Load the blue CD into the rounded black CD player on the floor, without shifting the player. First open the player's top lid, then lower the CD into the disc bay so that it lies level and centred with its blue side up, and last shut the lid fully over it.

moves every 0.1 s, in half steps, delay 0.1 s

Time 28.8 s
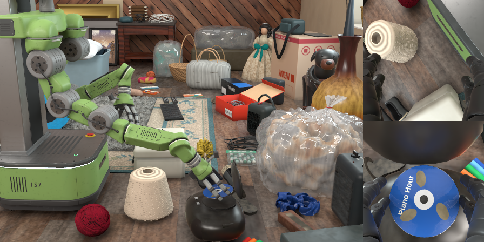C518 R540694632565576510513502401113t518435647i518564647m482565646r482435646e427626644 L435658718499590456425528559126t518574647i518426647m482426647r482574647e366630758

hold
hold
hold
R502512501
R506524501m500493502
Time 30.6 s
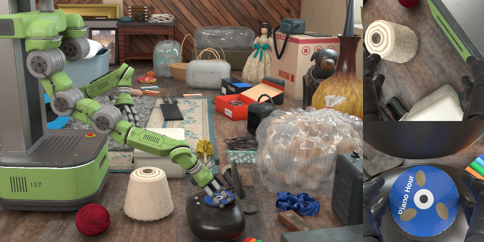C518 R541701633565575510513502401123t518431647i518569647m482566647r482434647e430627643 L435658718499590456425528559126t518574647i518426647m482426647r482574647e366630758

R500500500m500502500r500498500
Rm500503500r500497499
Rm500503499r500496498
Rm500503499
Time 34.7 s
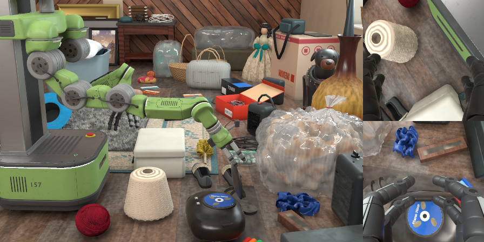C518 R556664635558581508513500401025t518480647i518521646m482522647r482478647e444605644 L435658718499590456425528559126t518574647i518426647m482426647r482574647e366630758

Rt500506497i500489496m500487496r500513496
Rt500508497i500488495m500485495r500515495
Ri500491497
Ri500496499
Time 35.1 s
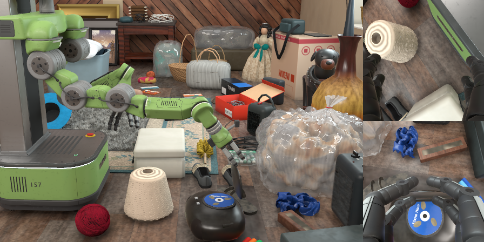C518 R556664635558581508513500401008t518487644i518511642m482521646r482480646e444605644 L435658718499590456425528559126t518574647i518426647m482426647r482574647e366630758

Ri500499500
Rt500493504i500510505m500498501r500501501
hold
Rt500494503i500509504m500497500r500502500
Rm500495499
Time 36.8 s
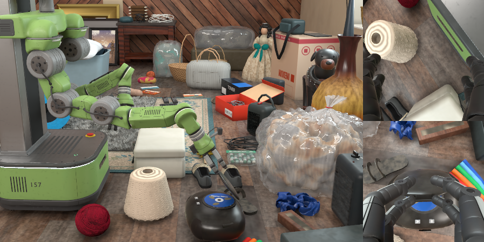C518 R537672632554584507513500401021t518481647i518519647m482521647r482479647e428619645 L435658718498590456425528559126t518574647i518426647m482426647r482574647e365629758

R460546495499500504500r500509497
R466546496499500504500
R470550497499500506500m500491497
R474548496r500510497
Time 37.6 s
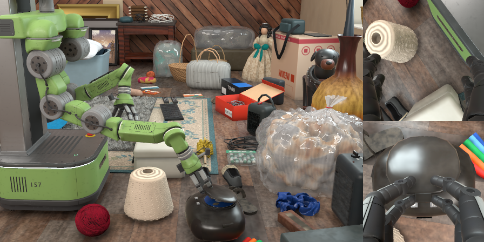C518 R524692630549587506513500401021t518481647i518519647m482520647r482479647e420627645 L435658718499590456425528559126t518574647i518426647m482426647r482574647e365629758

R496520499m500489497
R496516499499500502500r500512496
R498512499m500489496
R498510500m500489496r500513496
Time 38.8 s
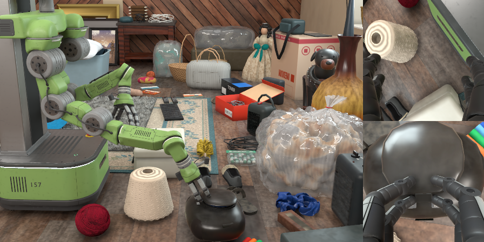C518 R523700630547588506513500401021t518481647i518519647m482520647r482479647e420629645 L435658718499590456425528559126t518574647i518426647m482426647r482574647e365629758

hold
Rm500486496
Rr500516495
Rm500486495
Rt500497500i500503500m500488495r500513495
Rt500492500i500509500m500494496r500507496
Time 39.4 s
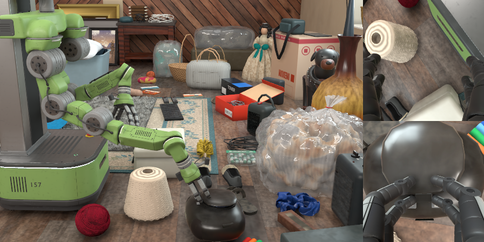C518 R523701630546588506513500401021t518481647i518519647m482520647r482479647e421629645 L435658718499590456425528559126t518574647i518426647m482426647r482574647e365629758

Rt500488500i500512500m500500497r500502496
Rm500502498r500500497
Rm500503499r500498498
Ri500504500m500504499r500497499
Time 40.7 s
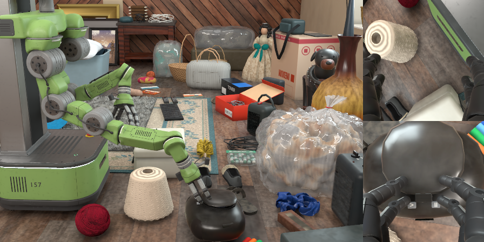C518 R523700630546589506513500401047t518469647i518532647m482530646r482470646e421629645 L435658718499590456425528559126t518574647i518426647m482426647r482574647e365629758

R477420497i500506500r500493500
R457416494
R443414493
R438418492
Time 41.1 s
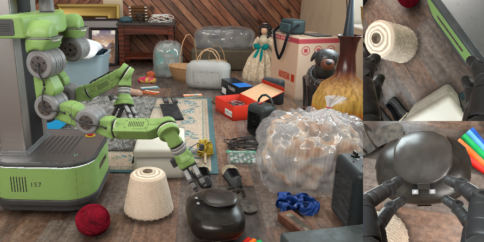C518 R516684629547588506513500401059t518462647i518538647m482538646r482462646e414627646 L435658718498590456425528559126t518574647i518426647m482426647r482574647e365629758

R447430492
R459446493
R477468497
hold
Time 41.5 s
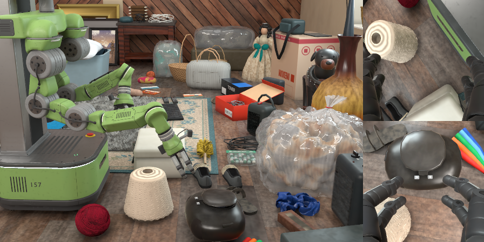C518 R506671628547588506513500401060t518462647i518538647m482538646r482462646e405625647 L435658718498590456425528559126t518574647i518426647m482426647r482574647e365629758

hold
hold
hold
hold
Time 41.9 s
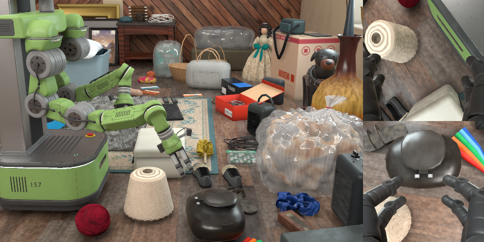C518 R506671628546588506513500401060t518462647i518538647m482538646r482462646e404625647 L435658718499590456425528559126t518574647i518426647m482426647r482574647e365629758

hold
hold
hold
hold
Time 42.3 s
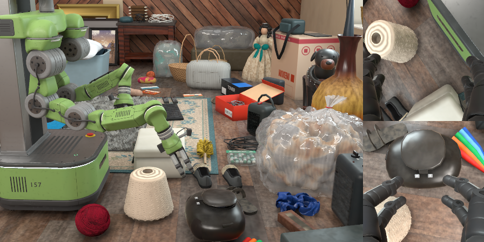C518 R506671628546588506513500401060t518462647i518538647m482538646r482462646e404624647 L435658718499590456425528559126t518574647i518426647m482426647r482574647e365629758

hold
hold
hold
hold
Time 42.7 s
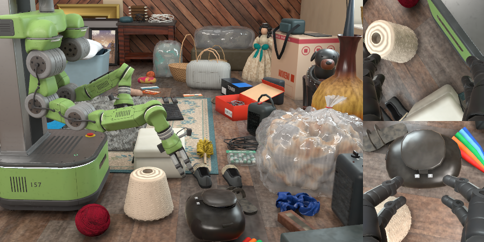C518 R506671628546588506513500401060t518462647i518538647m482538646r482462646e404624647 L435658718499590456425528559126t518574647i518426647m482426647r482574647e365629758

done
